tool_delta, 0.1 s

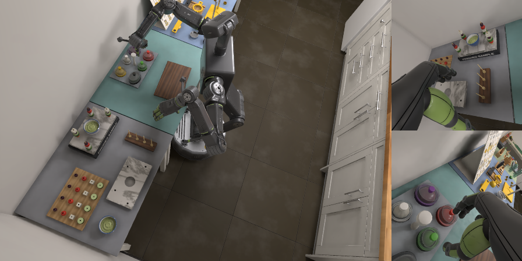R -205 1400 1198, 1 100 -1, 11 1 99, 56, tips 15 11 124, 24 82 125, 6 82 125, -10 40 66, -21 39 59. L -3 1208 638, 0 100 1, 98 0 18, 96, tips 15 12 123, 21 -106 124, 4 -106 125, -13 -107 122, -28 -104 102. Base. Camera 1593, 11 91 41, 99 -12 0

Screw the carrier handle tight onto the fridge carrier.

done
